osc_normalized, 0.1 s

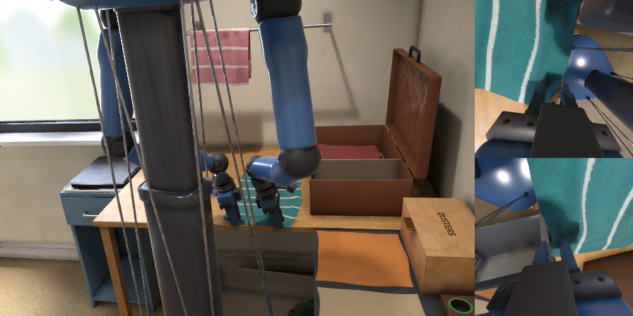R 252 -147 775, 15 -23 -96, 97 21 11, 26. L 232 5 775, 8 -17 -98, -98 -21 -4, 31. Base. Camera -895 -507 1516, 85 37 -38, 37 -93 -8

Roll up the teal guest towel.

[0.007, 0.002, 0.002, -0.005, 0.033, 0.000, 0.50, 0.008, 0.002, 0.001, -0.005, 0.011, 0.001, 0.40, 0.000, 0.000, 0.000]
